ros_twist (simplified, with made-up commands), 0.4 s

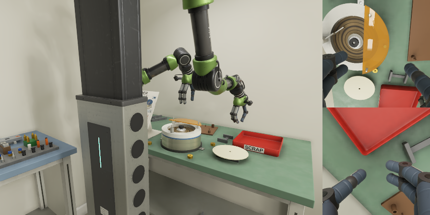R 607 -268 101, 0 0 -100, -88 48 0, 30, tips 0 -24 146, 12 23 147, -12 23 147. L 369 -49 236, 0 1 -100, 100 0 0, 88, tips 0 53 146, 12 -52 147, -12 -52 147. Base. Camera -558 -541 409, 79 57 -20, 59 -81 -1

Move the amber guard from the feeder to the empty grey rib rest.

right_twist: {linear: {x: 0.000, y: 0.000, z: 0.000}, angular: {x: 0.00, y: 0.00, z: 0.00}}
right_gripper: {position: 0.031}
right_thumb: {thumb_x: 0.000, thumb_y: 0.000, thumb_z: 0.000}
right_index: {index_x: 0.000, index_y: 0.000, index_z: 0.000}
right_middle: {middle_x: 0.000, middle_y: 0.000, middle_z: 0.000}
left_twist: {linear: {x: -0.002, y: 0.001, z: -0.142}, angular: {x: 0.00, y: 0.00, z: 0.00}}
left_gripper: {position: 0.089}
left_thumb: {thumb_x: 0.000, thumb_y: 0.000, thumb_z: 0.000}
left_index: {index_x: 0.000, index_y: 0.000, index_z: 0.000}
left_middle: {middle_x: 0.000, middle_y: 0.000, middle_z: 0.000}
cmd_vel: {linear: {x: 0.000, y: 0.000}, angular: {z: 0.000}}
